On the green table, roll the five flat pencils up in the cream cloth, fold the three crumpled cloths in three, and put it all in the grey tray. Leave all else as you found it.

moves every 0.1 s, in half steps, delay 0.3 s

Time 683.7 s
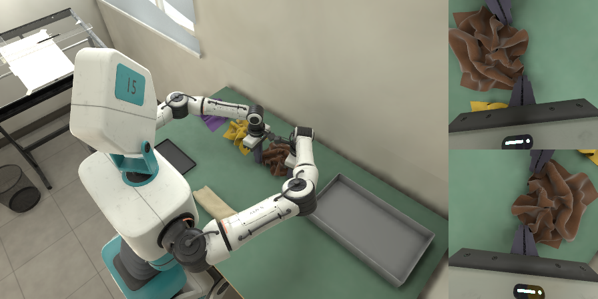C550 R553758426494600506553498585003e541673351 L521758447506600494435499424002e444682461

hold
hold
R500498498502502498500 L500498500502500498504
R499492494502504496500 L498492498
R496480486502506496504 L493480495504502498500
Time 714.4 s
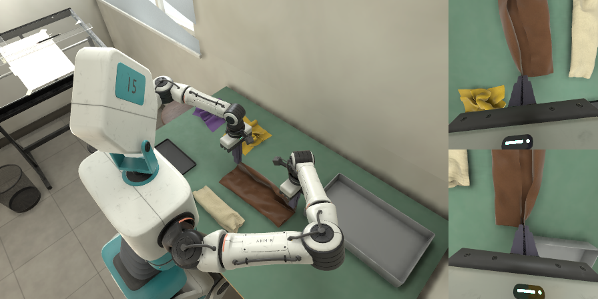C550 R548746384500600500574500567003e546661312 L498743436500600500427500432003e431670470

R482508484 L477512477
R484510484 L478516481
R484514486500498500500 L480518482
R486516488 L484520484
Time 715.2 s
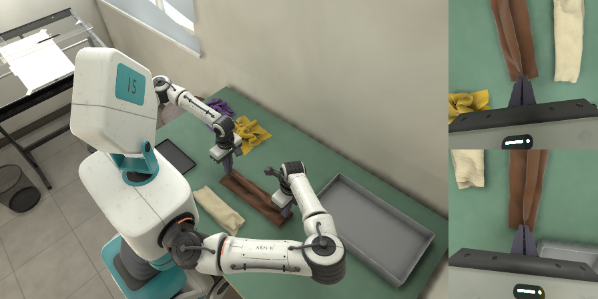C550 R541749378500600500573500568003e545662305 L488747427500600500427500432003e429671472

R498514496500498500500 L496520497
R498514498 L498518498
R498512498 L500516498e504500498
R498510500 L500512500
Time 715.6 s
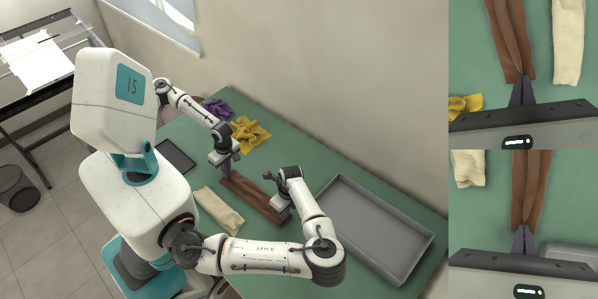C550 R539753376500600500573500568003e545663304 L486753425500600500427500432003e429673472

R500506500 L500506500
hold
hold
R500500500504500498500 L500500500502500496500
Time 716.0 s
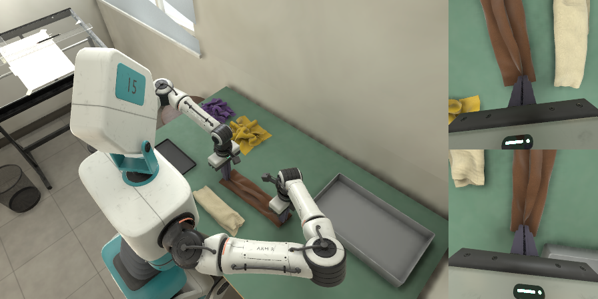C550 R539756376500600500573500569003e546664305 L486756425500600500427500432003e429674472

R500500500507500495500 L500500502505500493500
R500498500513500494500 L500498502509500489500
R502498500519500492500 L500498500512500484500
R502498500525498489500 L500498500516500480500
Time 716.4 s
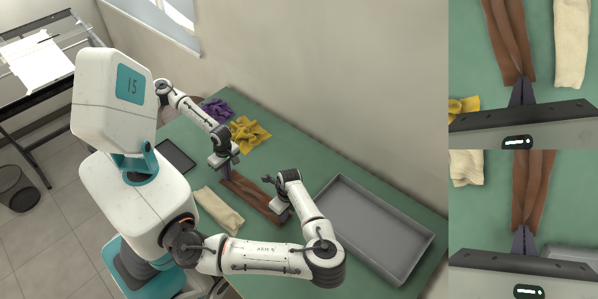C550 R539756376501600502573498569003e545664304 L486756425502600501427502432003e429674472

R500498500529498489500 L500498502517500476500
R500496500533498486500 L500496502519502474500
R500496500535496486500 L498496500519502474500
R500496498534494484500 L500496500521502471500
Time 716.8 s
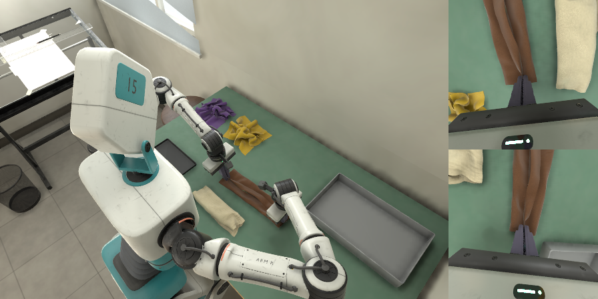C550 R539755376508598518571482568003e543667294 L486755425515598511429519433003e428672473

R500498500534494484500 L500498500521502471500
R502498500533494486500 L500498500519502474500
R502496500529494487500 L500496502517502476500
R500496500525494487500 L500496500516502480500e523506487
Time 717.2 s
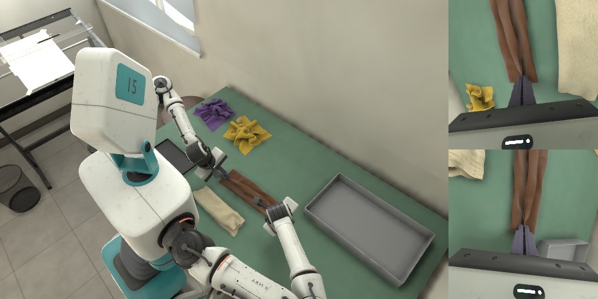C550 R539755375518588543566457562003e536675276 L486755425536590525434544438003e428671472

R500496498521494487500 L500498500514502482500
R500498498515494492500 L500498500510502487500
R500500500509496495500 L500498500507500493500
L500500500504500498500
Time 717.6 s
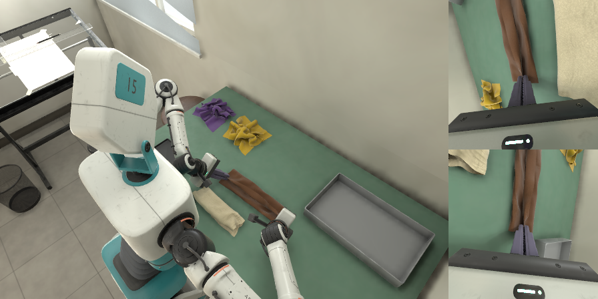C550 R539754375524575561557438554003e525681263 L486754425551578535443562446003e433673470

hold
hold
hold
hold
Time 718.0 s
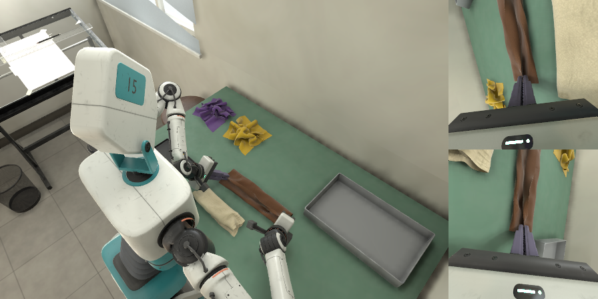C550 R539754375525571566554433551003e521683259 L486754425555574538446567449003e436675468

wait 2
R502500500498502502500 L500500502498500502500
R502500500495502505500 L500500502495500505500
R500502500487504506500 L500502502491498511500
R500504500481506508500 L498504500488498516500
R500504502475506513500 L500504500484498520500
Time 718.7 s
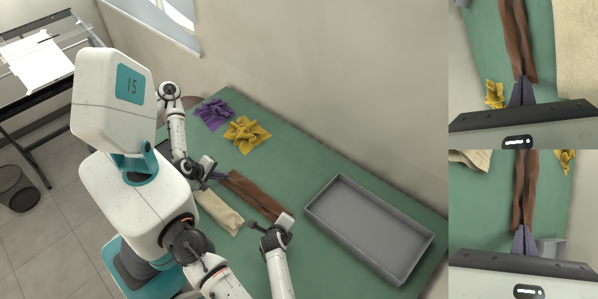C550 R540754375525572565555434552003e521683259 L486754426554575537445566448003e435675468

R502504500472506515500e547486553 L500504500483498524500e485492506
R502504500469506514500 L500504502481498526500e479482511
R498506500468506516500 L500504502479498527500
R500502500466506516500 L500504500479498529500
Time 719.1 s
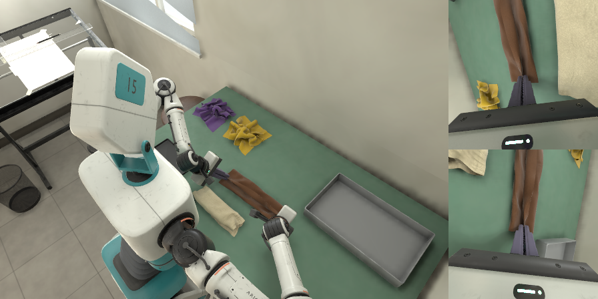C550 R540754375521583552562448559003e528680266 L486754426543585530438552442003e431672471

R502504500465504514500 L500504500479498529500
R502504500467504514500 L500504500481500526500
R500504500469504514500 L500504500481500524500
R500502500473502511500 L500502500484500520500
